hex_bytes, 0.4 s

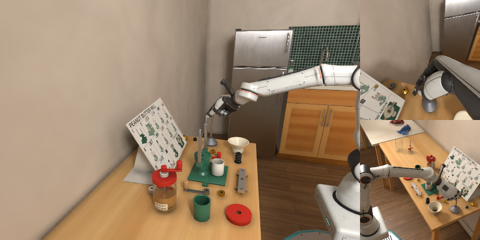R 148 394 1152, -68 71 16, 23 0 97, 0, tips 21 57 175, 24 77 178, 10 63 94, -14 60 83, -31 58 75. Base. Camera 568, 0 34 94, 100 1 0

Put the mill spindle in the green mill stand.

80A872840800800800FFF7FE7EE8167F980E8187F37FB8818037ED8788087E8862800800800
